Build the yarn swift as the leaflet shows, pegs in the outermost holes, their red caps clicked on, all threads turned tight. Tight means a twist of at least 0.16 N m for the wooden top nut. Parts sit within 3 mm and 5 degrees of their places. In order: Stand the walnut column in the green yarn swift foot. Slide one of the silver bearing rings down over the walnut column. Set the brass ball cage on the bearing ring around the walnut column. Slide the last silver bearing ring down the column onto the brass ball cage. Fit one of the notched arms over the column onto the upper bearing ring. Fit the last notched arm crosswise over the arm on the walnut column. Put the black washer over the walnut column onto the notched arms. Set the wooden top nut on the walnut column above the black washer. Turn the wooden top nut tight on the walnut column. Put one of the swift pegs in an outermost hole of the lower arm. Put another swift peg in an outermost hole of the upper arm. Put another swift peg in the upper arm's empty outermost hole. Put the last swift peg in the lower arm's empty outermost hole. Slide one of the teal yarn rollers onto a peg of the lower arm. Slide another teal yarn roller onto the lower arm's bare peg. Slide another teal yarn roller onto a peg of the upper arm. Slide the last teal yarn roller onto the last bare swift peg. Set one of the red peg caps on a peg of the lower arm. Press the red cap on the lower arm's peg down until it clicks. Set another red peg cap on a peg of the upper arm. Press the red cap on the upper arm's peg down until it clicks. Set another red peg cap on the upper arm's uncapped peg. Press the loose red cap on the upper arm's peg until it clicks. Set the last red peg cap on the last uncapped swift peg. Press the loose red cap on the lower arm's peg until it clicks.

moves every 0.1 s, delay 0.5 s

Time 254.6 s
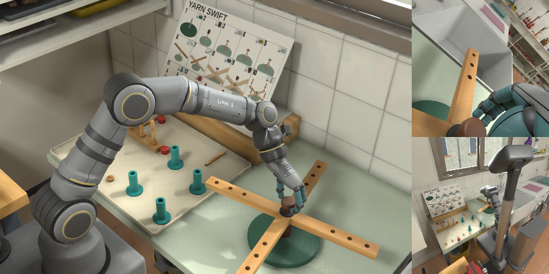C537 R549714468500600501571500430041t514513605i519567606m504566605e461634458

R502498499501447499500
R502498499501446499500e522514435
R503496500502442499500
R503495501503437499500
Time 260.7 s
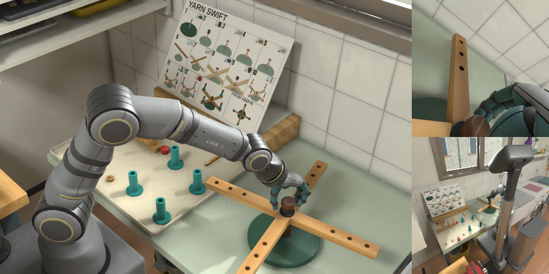C537 R548715468499600498587502548043t513511605i518567605m504567605e463630431

R501500498502436501500
R500501498501445501500
R499502499500459501500t500505500i500495500m500495500
R499501500500473500500
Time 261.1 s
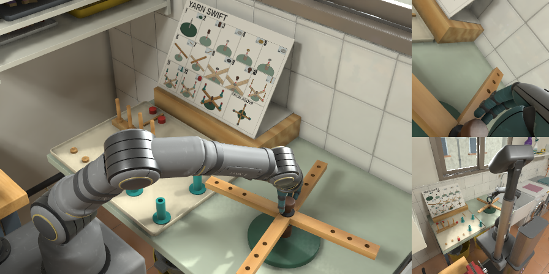C537 R549714469500600498536502593043t513511605i518567605m504567605e474643415

Rt500505500i500495500m500495500
Rt500505500i500495500m500495500
R500499500500498500500t500505500i500495500m500495500
Rt500505500i500495500m500495500
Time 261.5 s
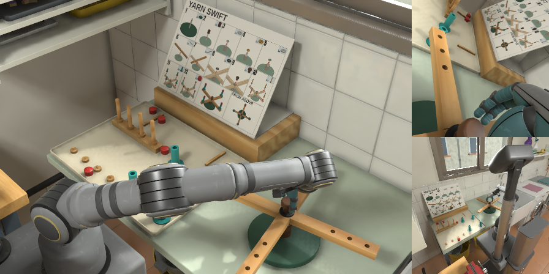C537 R549714468500600500475500597042t513512605i518566605m504567605e486658418

Rt500499500i501500500m500495500
R500500500t500503499i500498500m500499500
Rt500509498i500495499m500499499
Rt501514497i499492498m500498498
